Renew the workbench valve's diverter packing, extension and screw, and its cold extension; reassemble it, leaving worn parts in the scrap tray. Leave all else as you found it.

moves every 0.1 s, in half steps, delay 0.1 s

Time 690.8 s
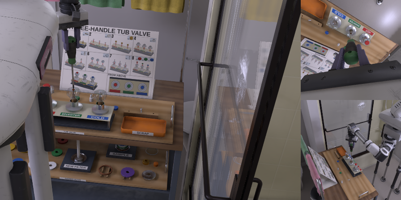C531 R440633555501600500414500449031e355602538

R498500501500618500500e498494496
R500500500500618500500e501502502
R500500500500616500500e500500500
R498500501500608500500e501512506
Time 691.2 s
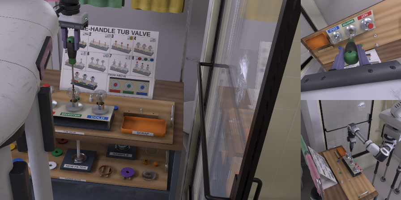C531 R440634555500600500406500534031e354603538

R498500501500568500500
R500504500500526500500
R500506500500502500500
R500508500500494500500
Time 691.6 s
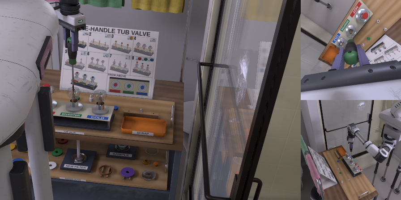C531 R439634555500600500428500569031e355605539

R500508500500484500500
R499508498500468500500
R502508499500436500500
R502508499498406501500
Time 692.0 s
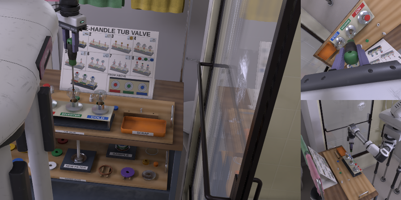C531 R439635555501600501416500554031e354604539

R502508499498390501500e497464479
R502508499500388500500
R502508499498388501500e499482489
R503508501498388501500e500492496
